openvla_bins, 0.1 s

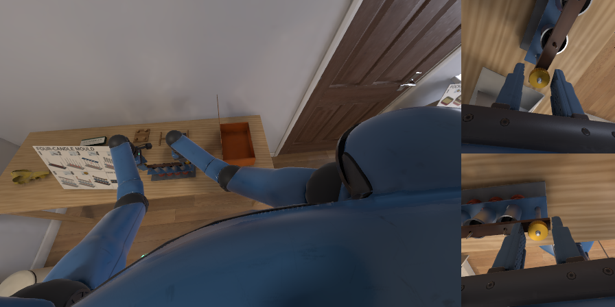R -247 44 874, 0 49 87, 98 -16 8, 37. L -486 65 865, 0 50 87, 33 82 -47, 38. Base. Camera 1739, 0 -49 -87

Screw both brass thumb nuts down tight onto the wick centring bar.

128 128 128 128 128 128 1 128 128 128 128 128 128 0 128 128 128
